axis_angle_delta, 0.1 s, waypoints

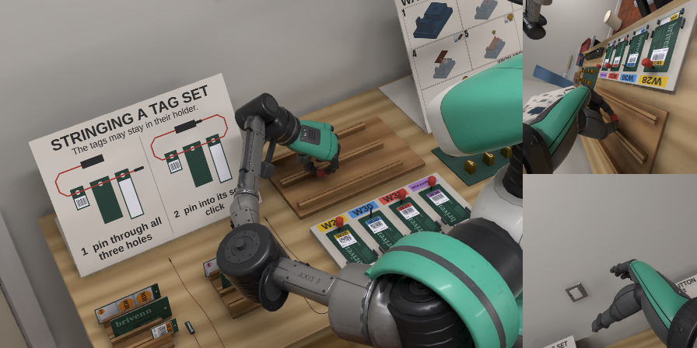R 457 -237 1324, 80 49 -34, 59 -75 31, 96, tips 15 -12 123, 21 106 124, 4 106 125, -13 107 122, -28 104 102. L 507 -86 911, 21 -29 -93, 79 62 -1, 4, tips 15 -34 125, 15 -61 126, 7 -44 67, -10 -41 59, -22 -40 54. Camera -266 766 1995, 54 -49 -69, -71 -70 -7

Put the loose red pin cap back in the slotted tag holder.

right position: 0.0 0.0 0.0; rotation: -0.61 -0.58 0.54 0.1
left position: 0.5 -0.2 -2.2; rotation: -0.28 -0.47 -0.84 2.1; gripper: 0.0; thumb: 0.1 -0.8 -0.2; index: 0.1 0.6 -0.2; middle: 0.0 0.0 0.0; ring: 0.0 0.0 0.0; little: 0.0 0.0 0.0
